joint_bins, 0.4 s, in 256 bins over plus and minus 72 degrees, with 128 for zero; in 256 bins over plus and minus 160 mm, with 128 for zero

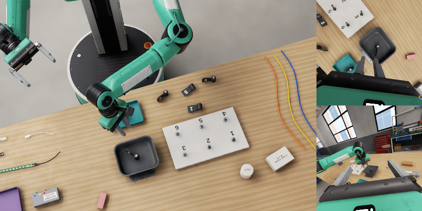R joints 23 18 5 137 -126 71 0, 550 -186 329, 77 63 -7, 62 -77 -10, 110. L joints 79 11 -74 69 -126 104 101, 736 72 146, 23 27 -93, 76 -65 0, 26. Torso joints 645. Camera 1344 182 1599, -43 1 -90, 14 99 -5

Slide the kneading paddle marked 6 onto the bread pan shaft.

128 128 128 128 128 128 128 255 128 128 128 128 128 128 128 60 128
